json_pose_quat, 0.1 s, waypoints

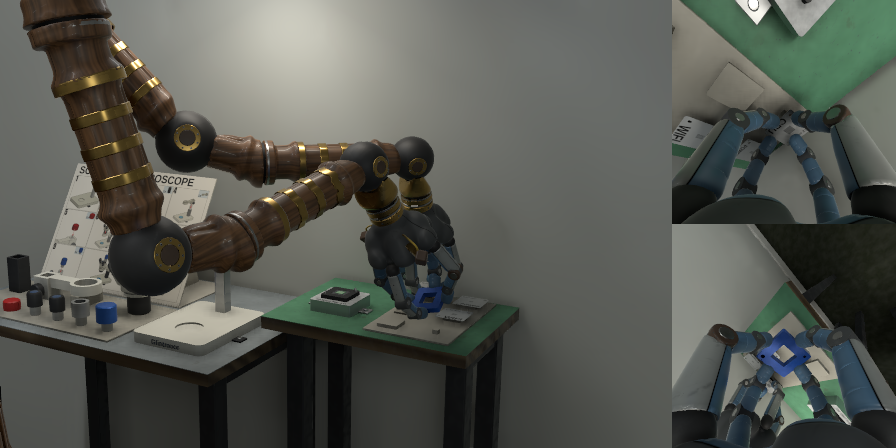R 709 -137 883, 49 8 -87, -55 80 -24, 51, tips 0 -35 177, 35 0 178, 0 35 177, -36 0 177. L 815 53 842, 26 20 -95, -62 79 0, 39, tips 0 28 179, 22 0 177, 0 -30 179, -24 0 177. Base. Camera -47 -1471 1367, 39 89 -23, 92 -40 1
{"right": {"position": [0.709, -0.137, 0.883], "rotation": [0.253, -0.315, 0.914, -0.043], "gripper": 0.051, "thumb": [0.000, -0.035, 0.177], "index": [0.035, 0.000, 0.178], "middle": [0.000, 0.035, 0.177], "ring": [-0.036, 0.000, 0.177]}, "left": {"position": [0.815, 0.053, 0.842], "rotation": [0.156, -0.321, 0.932, 0.054], "gripper": 0.039, "thumb": [0.000, 0.028, 0.179], "index": [0.022, 0.000, 0.177], "middle": [0.000, -0.030, 0.179], "ring": [-0.024, 0.000, 0.177]}, "base": [0.000, 0.000, 0.000]}

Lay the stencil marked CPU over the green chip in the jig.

{"right": {"position": [0.708, -0.138, 0.883], "gripper": 0.037, "thumb": [0.000, -0.009, 0.163], "index": [-0.004, 0.001, 0.154], "middle": [0.000, -0.003, 0.155], "ring": [0.003, 0.001, 0.154]}, "left": {"position": [0.783, 0.058, 0.849], "rotation": [0.157, -0.323, 0.932, 0.052], "gripper": 0.024, "thumb": [0.000, 0.024, 0.177], "index": [0.022, 0.000, 0.176], "middle": [0.000, -0.025, 0.177]}, "base": [0.001, 0.000, 0.000]}
